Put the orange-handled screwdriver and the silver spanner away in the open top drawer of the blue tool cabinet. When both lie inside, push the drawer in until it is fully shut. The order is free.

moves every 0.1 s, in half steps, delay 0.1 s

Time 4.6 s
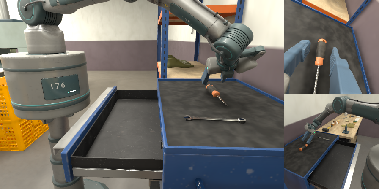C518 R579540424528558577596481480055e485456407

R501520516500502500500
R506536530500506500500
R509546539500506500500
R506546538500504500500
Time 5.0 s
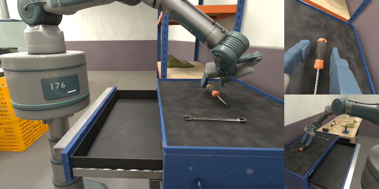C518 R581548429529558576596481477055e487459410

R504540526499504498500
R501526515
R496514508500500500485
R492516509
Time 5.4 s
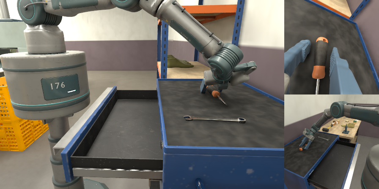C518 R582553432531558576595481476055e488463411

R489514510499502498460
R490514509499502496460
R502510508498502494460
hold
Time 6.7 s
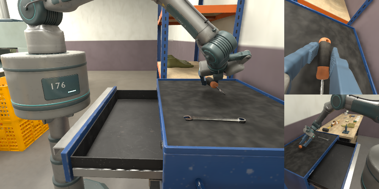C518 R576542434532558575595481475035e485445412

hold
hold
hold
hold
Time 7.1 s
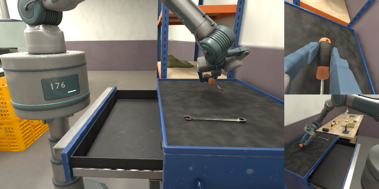C518 R575541434531558575595481476035e485444412

R485496501
R471496501500502500500
R449496500500504500500
R429496500500504500500
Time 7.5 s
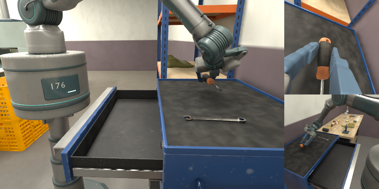C518 R571541434532558575595481474035e483439411

R407496499500506500500
R392496500500506500500
R387496501500506500500
R384498500499506503500
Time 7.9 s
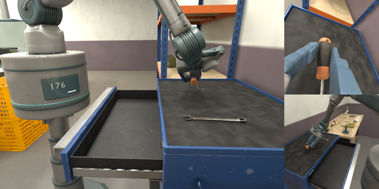C518 R554541434536557574593480470035e477428410

R385498502501506502500
R385498502501506502500
R387502501501506502500
R388508499501506502500
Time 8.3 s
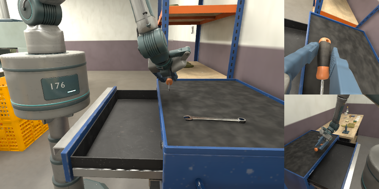C518 R527541434541558571591480463035e467415405

R397522500500504500500
R406540502500504500500
R422560500501504502500
R441578500
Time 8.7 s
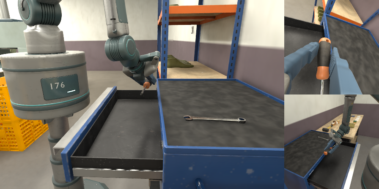C518 R508546434544557569589480460035e464415400

R462590500
R477594501498500501500
R487590500
R494580500
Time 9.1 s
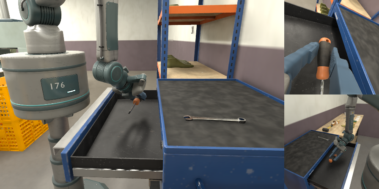C518 R499564434544557569589481459035e468433391

R496562501
R496542501
R496524501
R498510501
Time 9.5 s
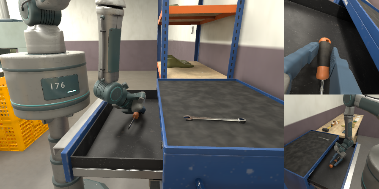C518 R499579434544557569589481459035e472447388

R500502500
R500500500500502500510
R500498500500502500504
R500496500499500498514
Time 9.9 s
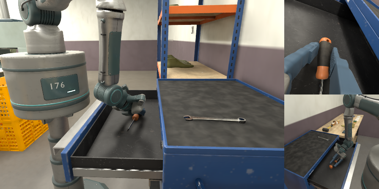C518 R499580434544558569589481458034e472448388

R502492499
R500490500
hold
hold
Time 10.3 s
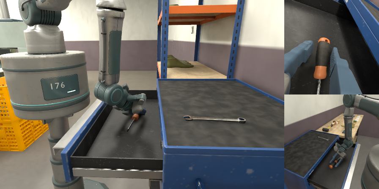C518 R499579434544558569589481458048e472447388

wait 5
R500498500
hold
hold
hold
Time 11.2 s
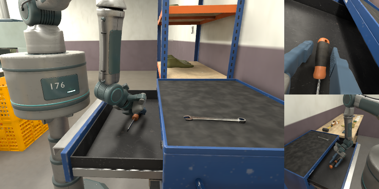C518 R500579434545558569589481458048e472447388

R498490501
R497478499501500502500
R501460496504502505500
R504444494506502506497
R508424491510500511500
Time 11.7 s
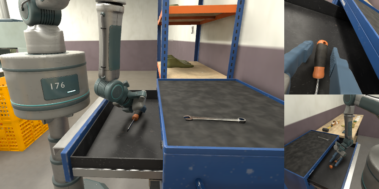C518 R500575433544558569589483458048e471443388

R511410488512500517500
R515404482511500522500
R518404479510500524497
R527416468505500528500
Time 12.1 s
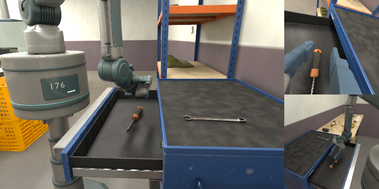C518 R503557430538557573590497456045e466426392

R537434458500500532500
R550456446494502533500
R557472435489504537500
R564486426483508537500
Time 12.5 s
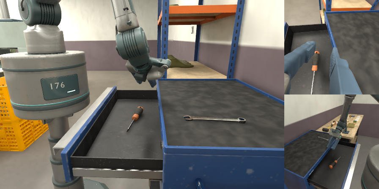C518 R511543421524565572588517456042e462415398

R569496422478512537500
R571500420474518536500
R570500418468522536500
R570498418463528533500
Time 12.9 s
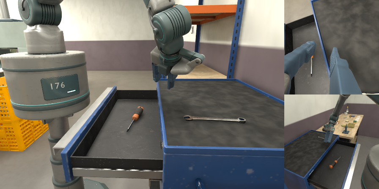C518 R526542404508579560577534445042e467419400

R570500418459532530500
R571500416458538524500
R573500415456542521500
R571500416454544515500
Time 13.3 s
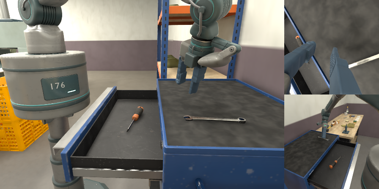C518 R542542386499594534553530421042e473428402

R568504419453546509500
R565508424456546502500
R560512432461542498500
R549514444468534494500
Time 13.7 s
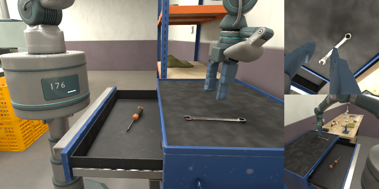C518 R559543366497600500518500402042e482445405

R534516457477526493500
R520512472483518493500
R510510484490510495500
R503502495
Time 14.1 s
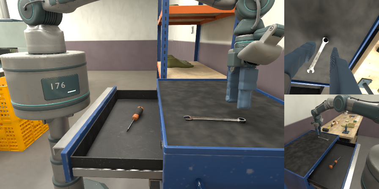C518 R567546357499599485501485401042e484454406

R497500499
hold
hold
hold
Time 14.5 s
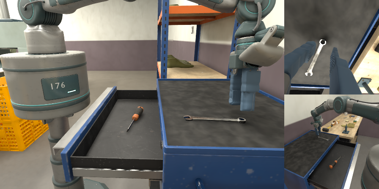C518 R568546356500599483499483401042e484455406

hold
hold
R492496502
hold
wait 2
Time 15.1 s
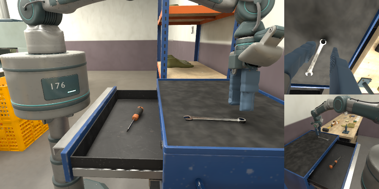C518 R567546357500599483499483401042e484454406

R497506503
R497518505
R501534508
R501542508
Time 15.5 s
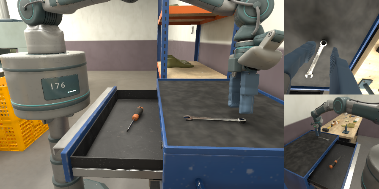C518 R568551357500599483499483401042e485458406

R500540506
R497530503
R495520504
R495512504499502498494
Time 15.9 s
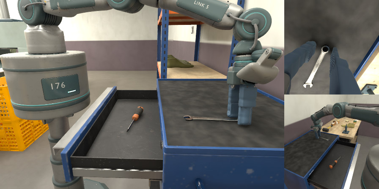C518 R569557358500599484499484401042e486465406

R494514508
R496516512498500501460
R496516512
hold
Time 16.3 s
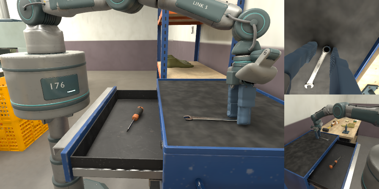C518 R569557359500599484499484401039e486465406

hold
hold
hold
R494510494
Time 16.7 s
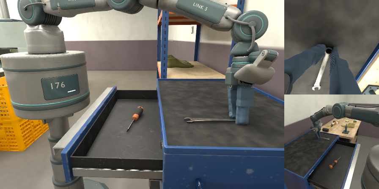C518 R569558361499599484499484401017e486465407

hold
hold
R494504496499496498500
R496500495498492494500
R499490496499484490500
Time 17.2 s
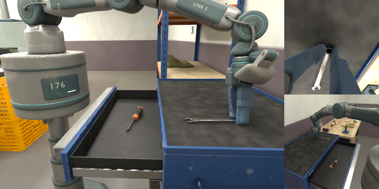C518 R569558360501599483500483401017e486462407

R499480498499476485500
R498468501501472483500
R494462502501470483500
R494462502501468483500
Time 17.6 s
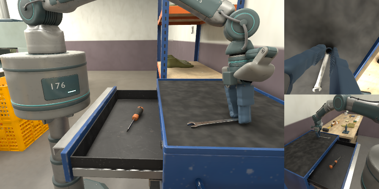C518 R570556360512598483513482403017e483449406

R494464500503468482500
R493468498505468482500
R493470498505468482500
R493472498505468484500
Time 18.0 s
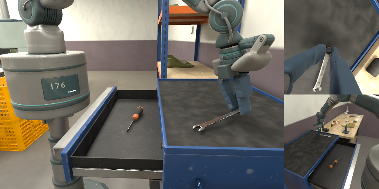C518 R569549360529595490534480408017e478436404

R494470496507468483500
R492472494509468482500
R489470493509470482500
R484466490512476479500
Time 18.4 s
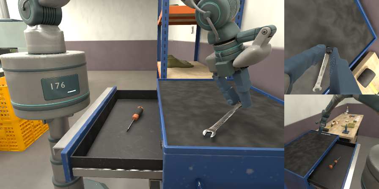C518 R568543359542591503552479417017e473431399

R482460489515482476500
R477456487518490473500
R474454483520496472500
R471454482520498470500
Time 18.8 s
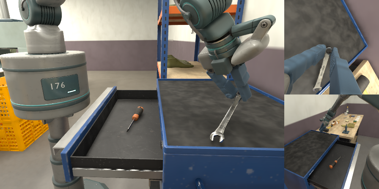C518 R564535356557579520558478422017e465427390

R470454480522498470500
R468456479522498470500
R465460478522500470500
R463462478522500470500
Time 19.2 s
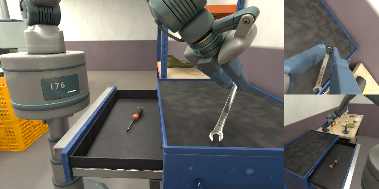C518 R559527352571563530554478419017e459426384

R462460481520500470500
R463460485515500476500
R465462490511500484500
R473468496506498492500
